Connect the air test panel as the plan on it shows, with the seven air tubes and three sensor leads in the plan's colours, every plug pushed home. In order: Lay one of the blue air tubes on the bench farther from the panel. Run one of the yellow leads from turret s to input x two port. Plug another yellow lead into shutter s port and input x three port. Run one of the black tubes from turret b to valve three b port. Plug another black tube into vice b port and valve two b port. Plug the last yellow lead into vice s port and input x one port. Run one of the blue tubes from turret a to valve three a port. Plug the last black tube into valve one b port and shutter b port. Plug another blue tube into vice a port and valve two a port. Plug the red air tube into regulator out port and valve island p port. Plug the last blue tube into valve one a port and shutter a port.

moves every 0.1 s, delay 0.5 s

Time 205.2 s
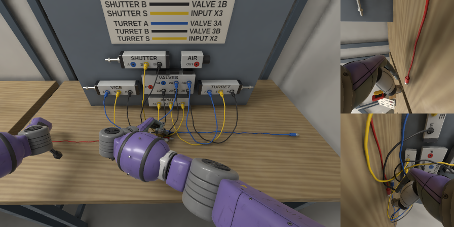C545 R498623341583555504496499600010t515529624i515564625m506544574r490540566e522580277 L367623339417556499502501400009t515471624i515436626m506457574r490460566e387557253 E500545

hold
L501499500
hold
hold
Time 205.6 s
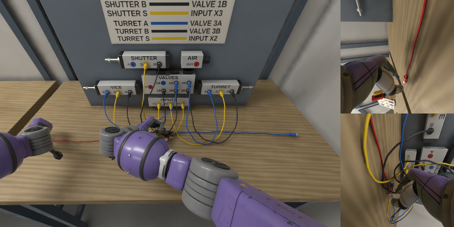C545 R498623341583556504496499600010t515529624i515564625m506544574r490540566e522580278 L368623339417556499502501400009t515471624i515436626m506457574r490460566e388557254 E500545

hold
hold
hold
hold
